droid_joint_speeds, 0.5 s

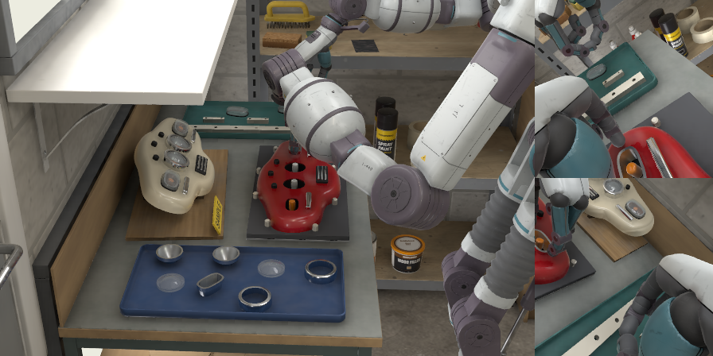R joints -9 50 11 125 54 -62 -6, 464 -390 119, 0 0 -100, 91 42 0, 0, tips 24 48 133, 28 65 135, 9 54 86. L joints 41 13 -51 103 50 -78 -33, 496 -169 77, 1 0 -100, 1 100 0, 36, tips 22 -19 154, 22 -95 154, 9 -56 79. Torso joints 539. Base. Camera 451 1592 925, 6 -88 -48, -100 -6 -1

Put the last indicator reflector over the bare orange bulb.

[0.00, 0.00, 0.00, 0.00, 0.00, 0.00, 0.00, 1.00, 0.000, 0.000, 0.000, 0.000, 0.000, 0.000, 0.000, 0.000, 0.000, 0.01, 0.00, 0.00, 0.01, 0.00, -0.01, 0.01, 0.66, 0.000, 0.003, 0.000, 0.000, -0.003, 0.000, 0.000, 0.001, 0.021, 0.000, 0.000, 0.000, 0.000]
